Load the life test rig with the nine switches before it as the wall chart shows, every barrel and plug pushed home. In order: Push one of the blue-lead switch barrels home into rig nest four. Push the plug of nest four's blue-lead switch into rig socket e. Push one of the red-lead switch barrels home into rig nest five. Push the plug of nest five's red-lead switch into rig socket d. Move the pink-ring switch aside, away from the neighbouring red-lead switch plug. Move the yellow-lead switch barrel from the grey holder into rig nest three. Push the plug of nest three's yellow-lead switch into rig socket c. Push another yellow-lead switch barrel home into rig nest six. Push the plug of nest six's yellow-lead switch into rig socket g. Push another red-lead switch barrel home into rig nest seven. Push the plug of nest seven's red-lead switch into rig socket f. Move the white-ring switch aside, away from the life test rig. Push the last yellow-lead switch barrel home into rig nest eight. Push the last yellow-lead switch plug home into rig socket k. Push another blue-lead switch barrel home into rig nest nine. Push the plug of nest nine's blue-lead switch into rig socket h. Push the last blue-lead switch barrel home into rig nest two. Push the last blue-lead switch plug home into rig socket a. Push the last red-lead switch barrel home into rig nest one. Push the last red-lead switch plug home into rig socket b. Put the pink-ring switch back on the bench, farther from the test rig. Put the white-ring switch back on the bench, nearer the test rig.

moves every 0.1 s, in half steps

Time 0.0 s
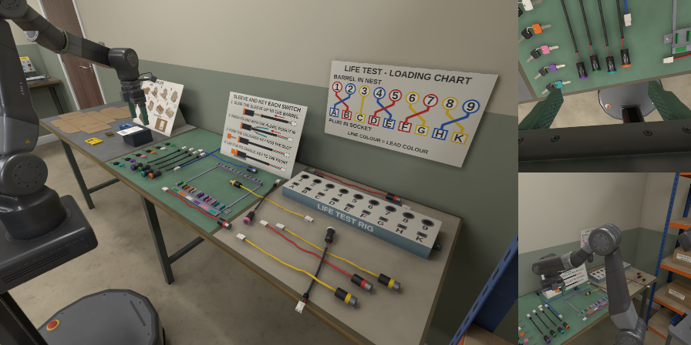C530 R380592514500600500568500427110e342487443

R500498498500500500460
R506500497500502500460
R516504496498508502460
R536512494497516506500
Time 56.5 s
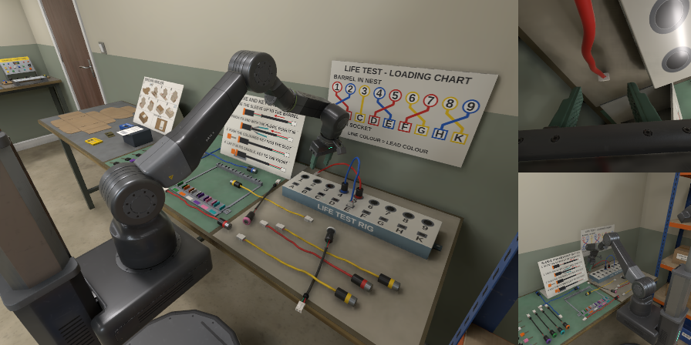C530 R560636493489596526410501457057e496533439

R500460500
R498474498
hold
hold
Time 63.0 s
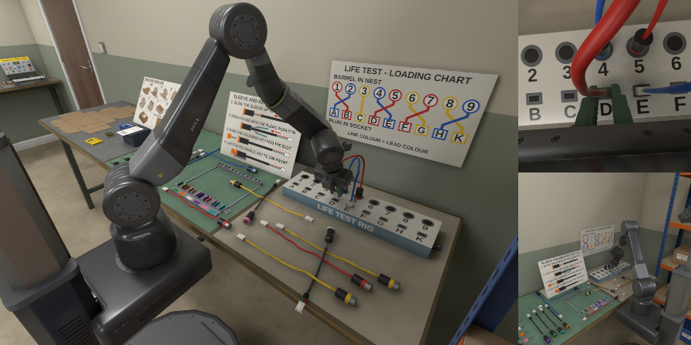C530 R565634438530589535576500435016e490508409

R498508498
R498508498
R498508500
R498510500
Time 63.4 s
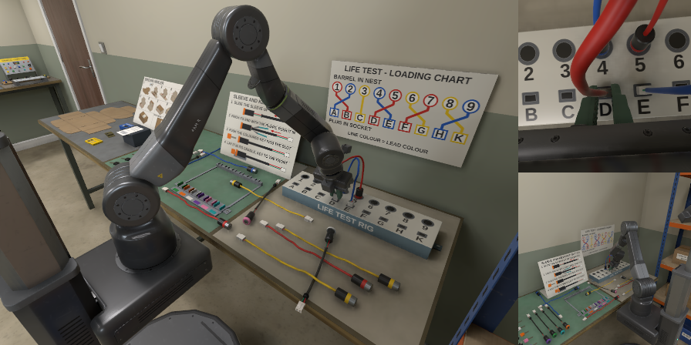C530 R565635438530589535576500435016e491509409

R498512500
R498516500
R500520500
R500518500
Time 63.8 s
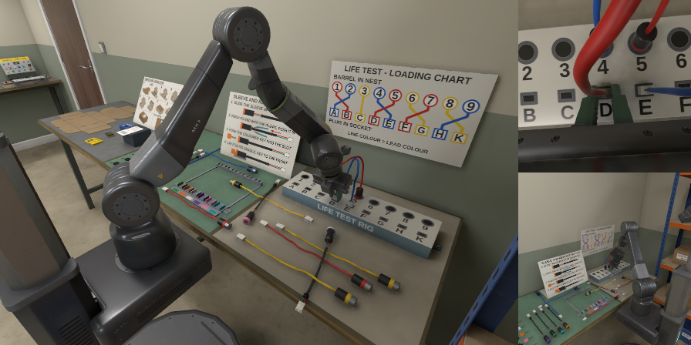C530 R565637438531588535576500435016e492509409

R500518500
hold
hold
R498504500
R498500498498500500511
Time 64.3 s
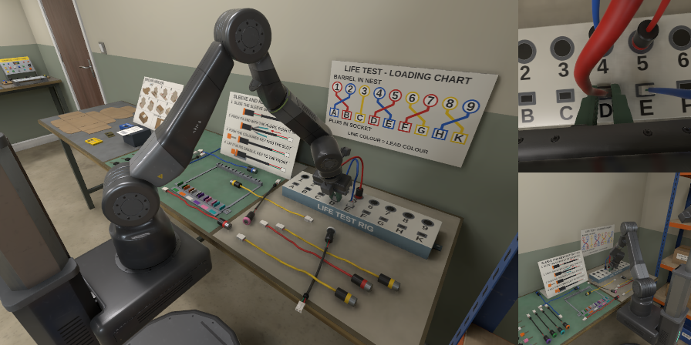C530 R565638438531589535576500435016e492510410

R498498498
hold
hold
hold
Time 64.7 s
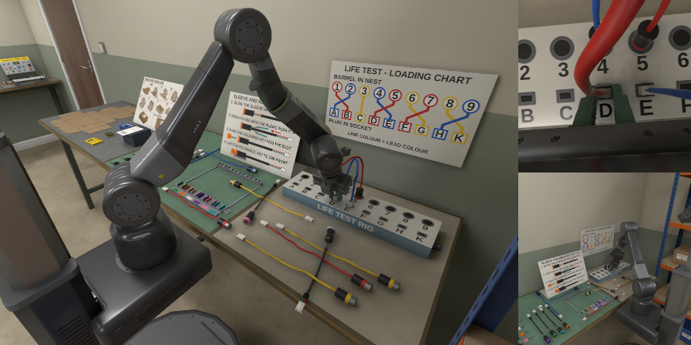C530 R565638438530589534576499435027e492510410

hold
R498498500
hold
hold
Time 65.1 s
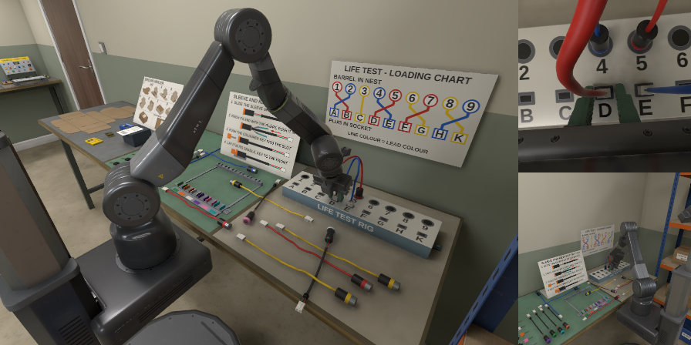C530 R565638438530589534576499435027e492510410

hold
hold
hold
R496498500
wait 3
R493488495
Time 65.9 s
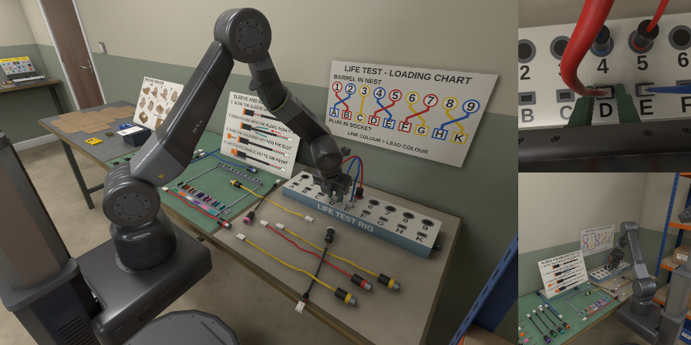C530 R564638438530589534576499435027e492510410

R489476489
R480456478
R470442467
R459434458
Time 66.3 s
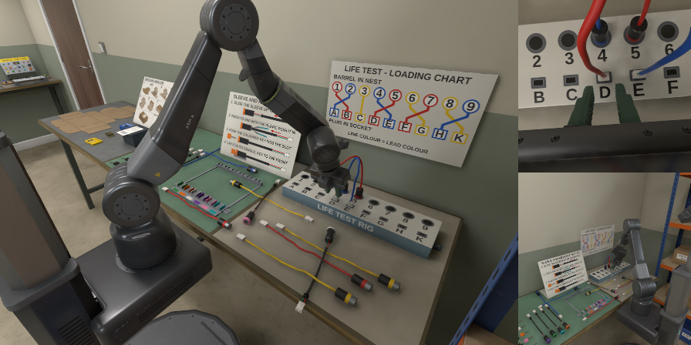C530 R560628432531589534576499435027e485503405

R451436457498500502500
R442454470495498507500
R432480485489496509517
R413506499481492514500
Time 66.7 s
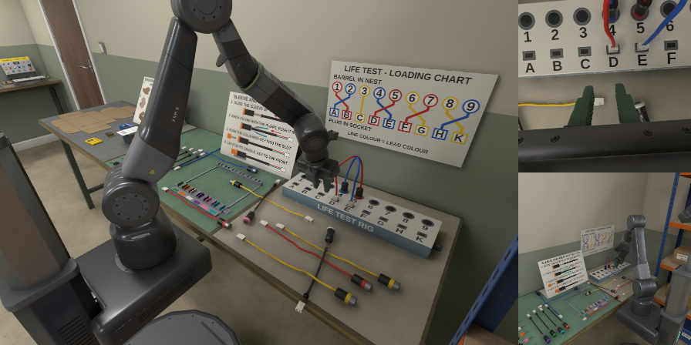C530 R547620427525592530577499436027e473495401

R394524505476488521500
R382532507469486525500
R376530505463486528500
R373522501459484529500
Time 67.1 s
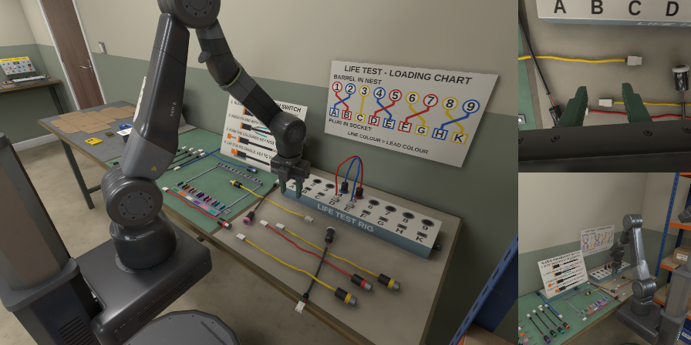C530 R521627428505600508583500445044e467493407

R375512499459484527500
R377506495462486522500
R383506492470488519500
R407520494477492514500
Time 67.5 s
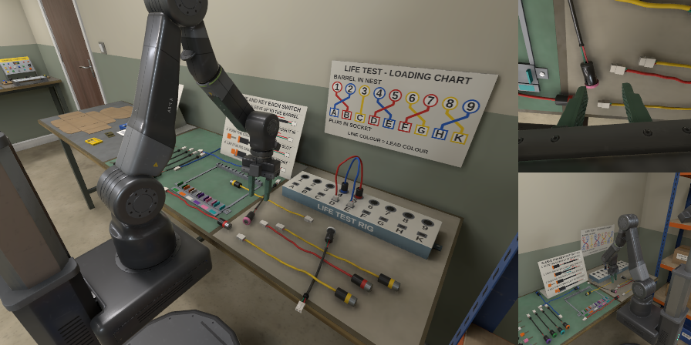C530 R496629427491598482589500454044e459493415

R435534495485494510500
R466538498
R486528498
R496516498
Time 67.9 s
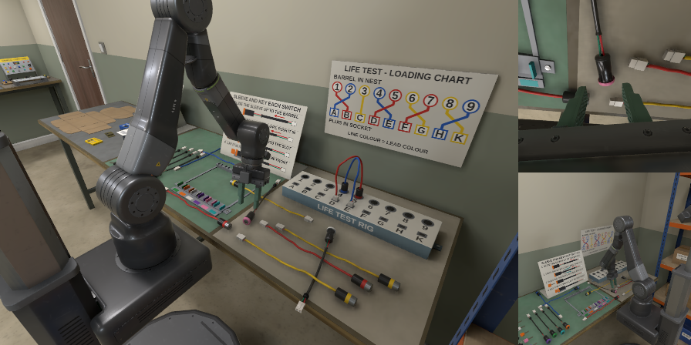C530 R490636426488597477589500455044e460496422

hold
hold
R500498500500500500500
hold
R500500500500498500500
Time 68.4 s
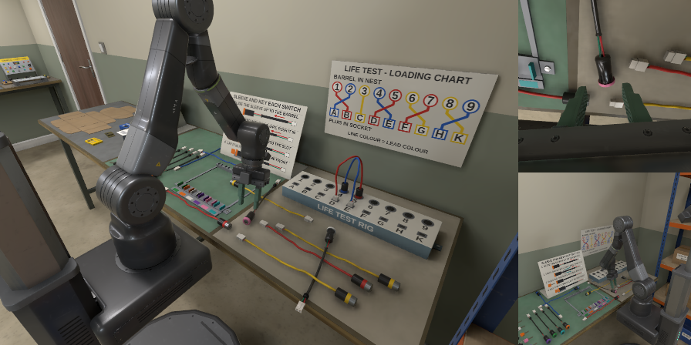C530 R490636426488597477589500455044e460496422

R502502498500490500500
R508504497500478500500
R512506497500468500500
R514508499500462500500
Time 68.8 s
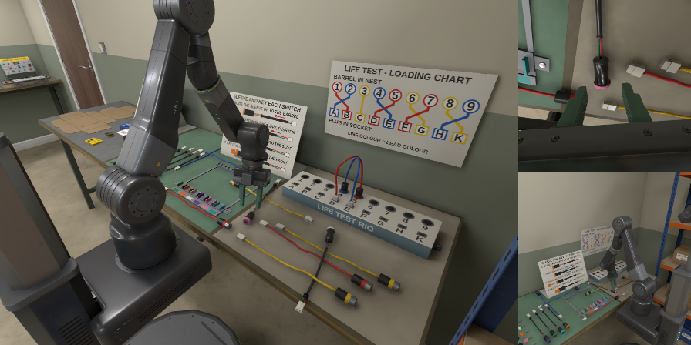C530 R492637426492597475595500469044e461497423

R512510499500464500500
R510510497500468500500
R508510497500476500500
R506514499500484498500
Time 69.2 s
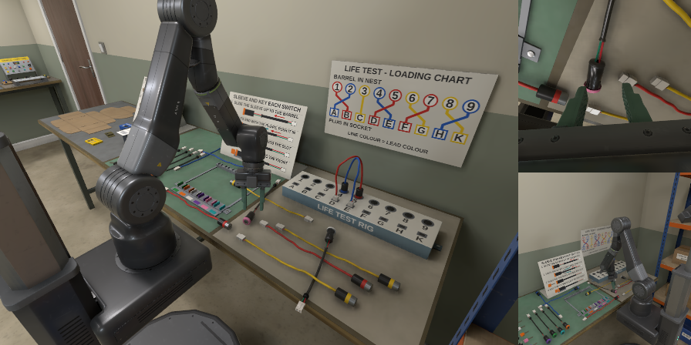C530 R494639426497597474600501492044e462498425

R502526498500492498500
R500538498
R500538498
R500528500
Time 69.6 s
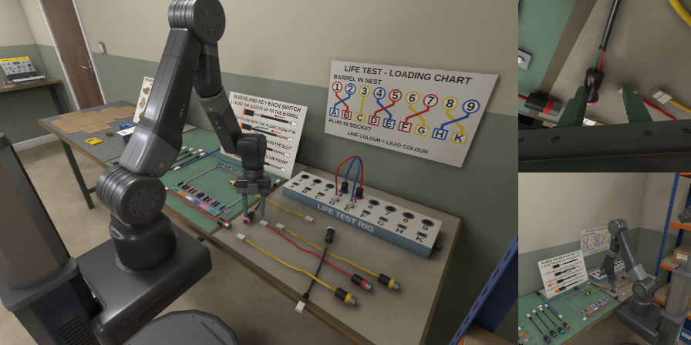C530 R494645426498596473600500495044e466502430

R500528498
R502530498502500498460
R506530495502500498460
R510530495502500496460
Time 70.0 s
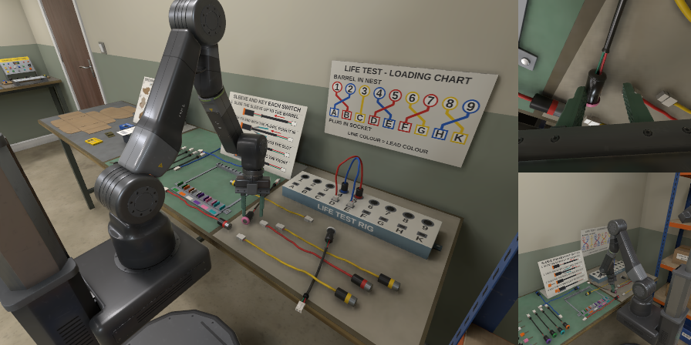C530 R493646427495596474600503495046e466503431

hold
R512528495501498490460
R516532498503498488478
hold
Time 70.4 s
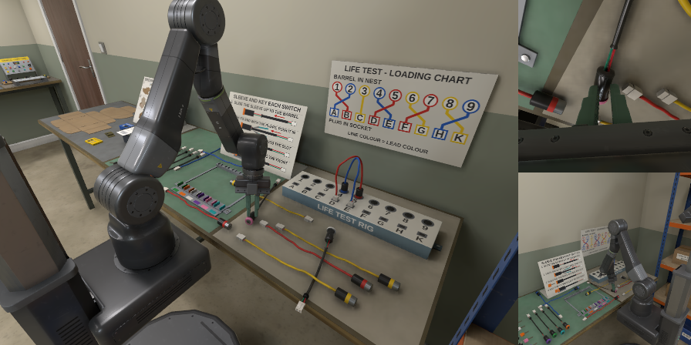C530 R493645426496596473600503496014e466503431

hold
hold
hold
hold
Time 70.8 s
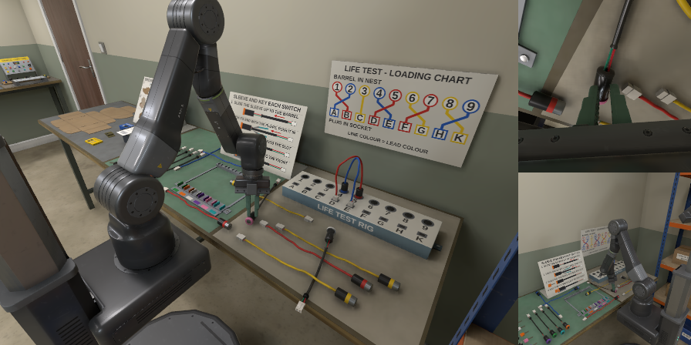C530 R493645426497596474600502496013e466503430

hold
hold
hold
hold
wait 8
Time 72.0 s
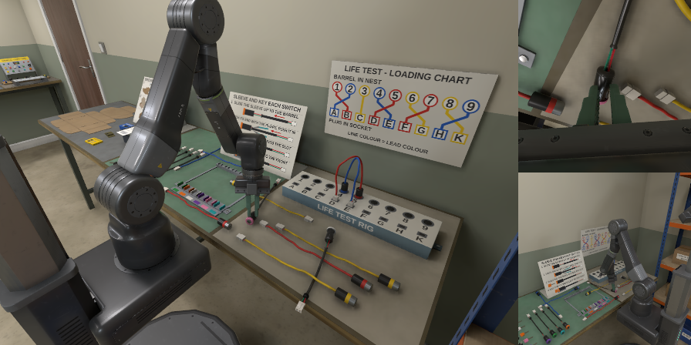C530 R493645426498596474600501496013e466503430

R508534499
hold
hold
hold
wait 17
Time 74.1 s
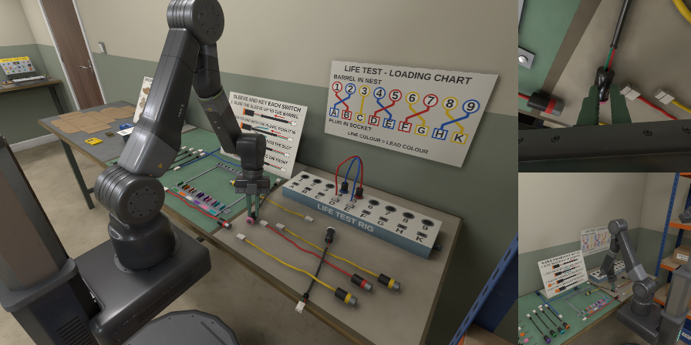C530 R494645426498597474600501496013e466503430

hold
hold
hold
hold
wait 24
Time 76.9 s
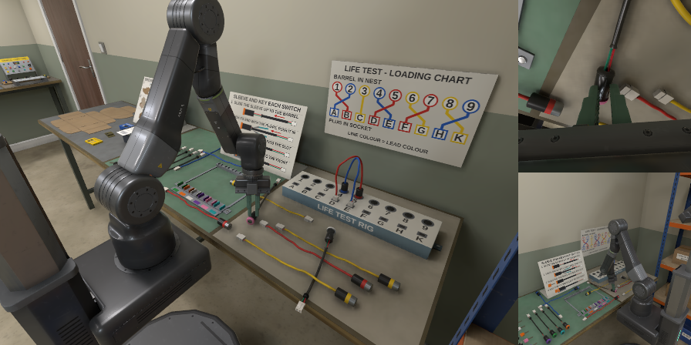C530 R494645426499597474600500496013e466503430

hold
hold
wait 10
R504514498
R504492498500502500531
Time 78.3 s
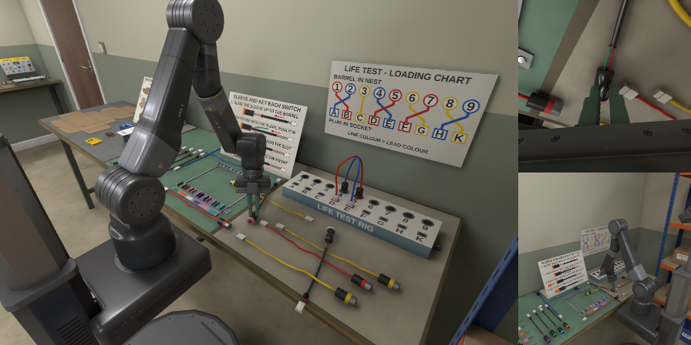C530 R494644426499597474600500496000e465502430

R502476496
R498466496500502500500
R492470499500514500500
R488484501500530500500
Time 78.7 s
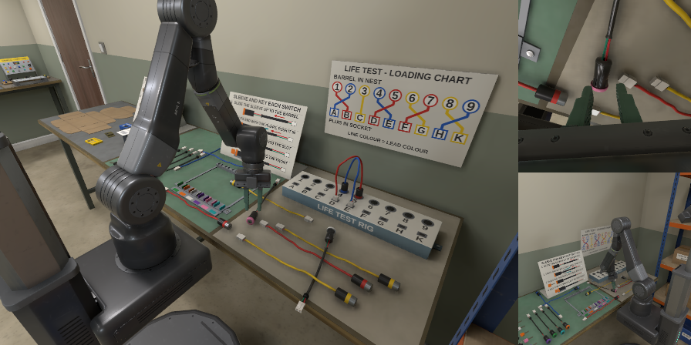C530 R494639426497597475599500488040e462498425

R486492501500538500500
R486494501500538500500
R486494501500536500500
R486494501500534500500
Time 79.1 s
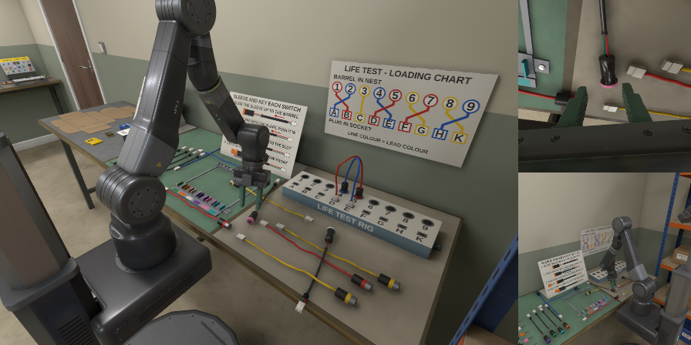C530 R491637426490597476592500461044e461497424

R490496499500522500500
hold
hold
R498500500
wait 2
R500502498
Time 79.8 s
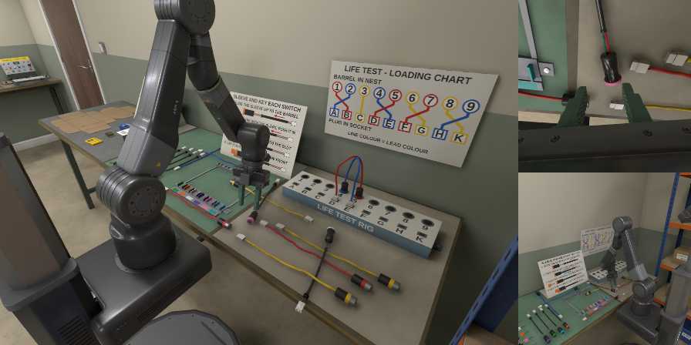C530 R490637426488597477589500455044e461497423

hold
hold
hold
R508508503500494500492
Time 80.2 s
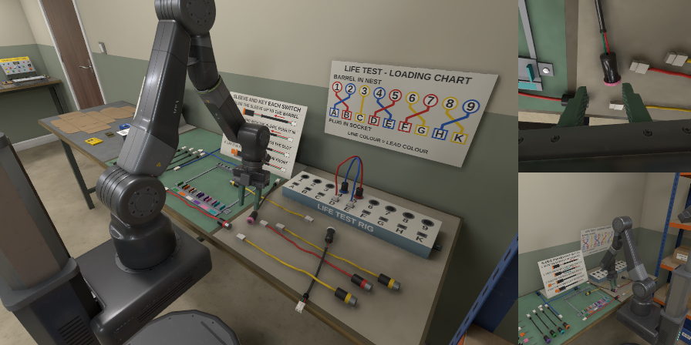C530 R490637426488597477590500456044e461497423

R519516506500488500500
R517524506500488500500
R511526505500492500500
R506528501
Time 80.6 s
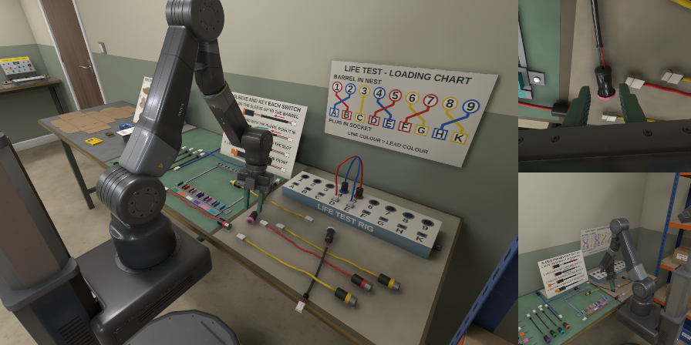C530 R494642428490596476593500462036e465501427

R502528500500498500500
R498528498
R498526498
R498520498
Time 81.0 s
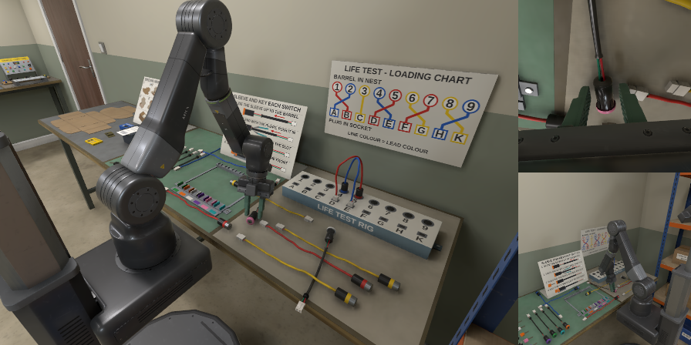C530 R494648428490596476593501463036e469505431

R500514500
hold
R498502498
R498500498
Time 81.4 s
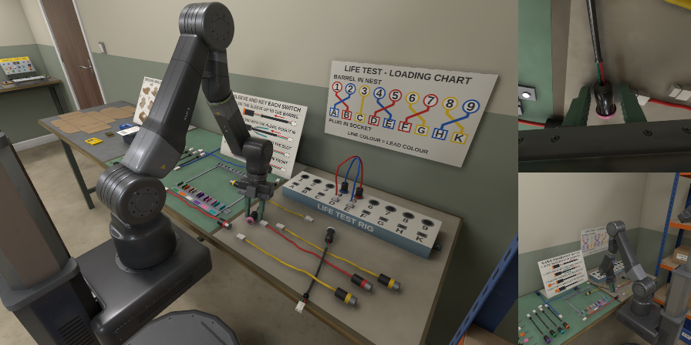C530 R494650428490596476593500463036e470506433

R498500498500500498464
hold
hold
R500498500
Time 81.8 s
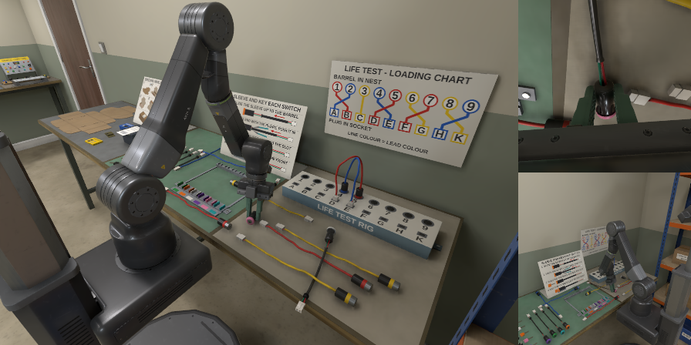C530 R494650428491596476593500463022e470506433

hold
hold
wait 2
R498492500504500500500
R500482500510500497500
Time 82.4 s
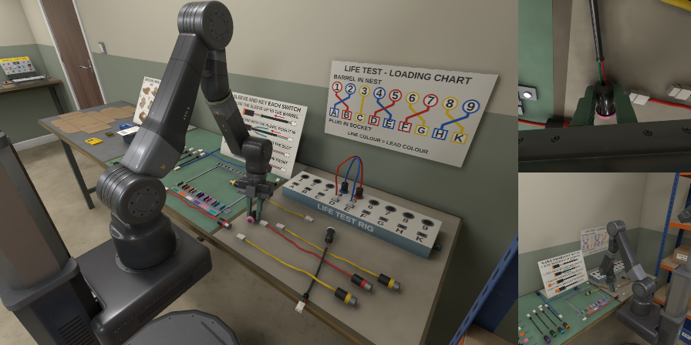C530 R494649428491597477593500463022e469506432

R500468502517500494500
R500454504523498489500
R501438506533496486500
R501428510541494486500
